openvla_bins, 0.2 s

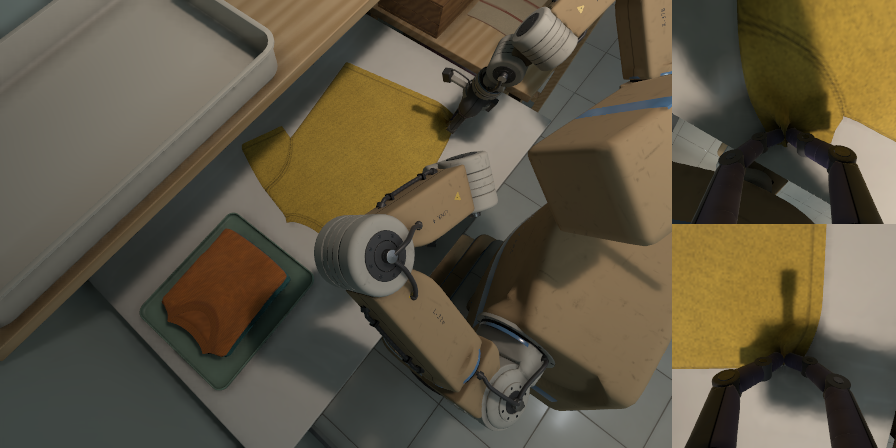R 273 -238 942, -16 22 96, 53 -81 27, 0, tips 0 -8 143, 0 8 143. L 192 14 851, 6 35 94, 2 -94 35, 0, tips 0 9 144, 0 -7 144. Base. Camera 826, -6 -35 -93

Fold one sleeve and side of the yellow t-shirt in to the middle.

127 129 128 128 128 128 1 128 132 124 128 123 121 128 128 128 128 128 128 0 128 120 122 128 137 118 128 128 128
